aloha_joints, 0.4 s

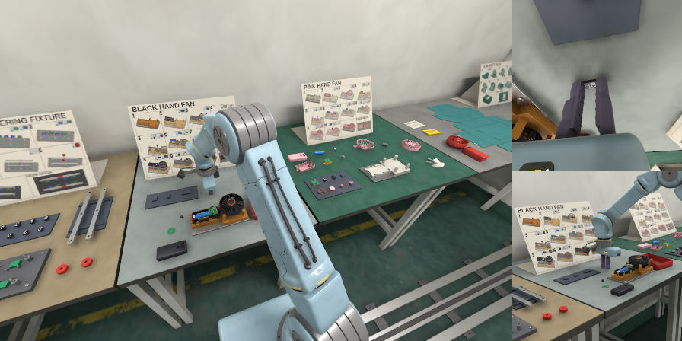R joints -15 39 2 92 -17 57 92, 592 156 15, 0 0 -100, 100 1 0, 15. Torso joints 389. Base. Camera 20 158 584, 71 -24 -66, -32 -95 0
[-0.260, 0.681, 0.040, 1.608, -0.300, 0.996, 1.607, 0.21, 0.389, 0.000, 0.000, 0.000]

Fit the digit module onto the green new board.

[-0.261, 0.672, 0.039, 1.609, -0.302, 1.006, 1.604, 0.13, 0.389, 0.000, 0.000, 0.000]
